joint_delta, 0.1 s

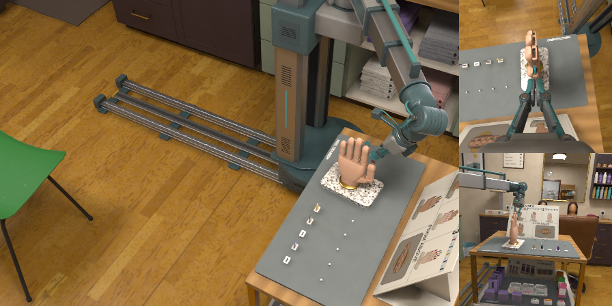R joints 52 89 133 136 -23 -109 -51, 384 -565 970, -50 4 -87, 8 100 0, 1. Torso joints 694. Base. Camera 652 -1618 2165, -40 53 -75, 84 53 -7

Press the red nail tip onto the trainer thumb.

R501499500500502499504499 B500500500
